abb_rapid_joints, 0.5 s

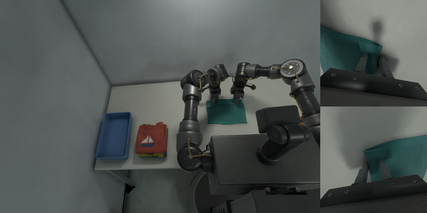R joints 101 2 -126 72 -62 29 72, 566 -91 16, -16 0 -99, -99 2 16, 33. L joints 99 -3 -125 65 -64 32 68, 572 64 16, -16 0 -99, 99 -2 -16, 33. Torso joints 639. Base. Camera -148 278 1074, 55 13 -83, 1 -99 -14
T_ROB_R: MoveAbsJ [100.6,1.8,-126.0,71.9,-61.5,29.4,72.3], vmax, fine, tool0;
T_ROB_R: g_MoveTo 32.5;
T_ROB_L: MoveAbsJ [99.3,-2.9,-125.4,65.2,-64.0,31.6,68.3], vmax, fine, tool0;
T_ROB_L: g_MoveTo 33.2;
Set_torso [638.8];
Set_base [0.0,0.0,0.0];

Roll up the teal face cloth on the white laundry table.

T_ROB_R: MoveAbsJ [100.0,0.1,-127.4,68.0,-63.0,34.6,69.7], vmax, fine, tool0;
T_ROB_R: g_MoveTo 27.0;
T_ROB_L: MoveAbsJ [98.6,-4.8,-127.3,61.1,-65.4,37.1,65.7], vmax, fine, tool0;
T_ROB_L: g_MoveTo 25.3;
